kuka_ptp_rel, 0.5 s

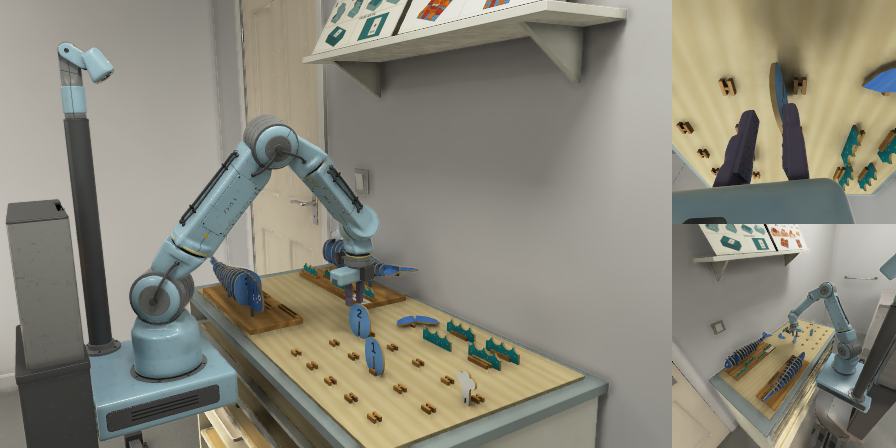R joints 30 33 30 110 -33 49 77, 528 -59 909, -1 4 -100, 98 19 0, 24. Torso joints 483. Base. Camera -175 -1197 1362, 48 85 -19, 87 -50 -2

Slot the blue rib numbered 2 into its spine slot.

PTP_REL {A1 -0.71, A2 1.44, A3 -1.25, A4 1.43, A5 -0.27, A6 -3.37, A7 1.83}
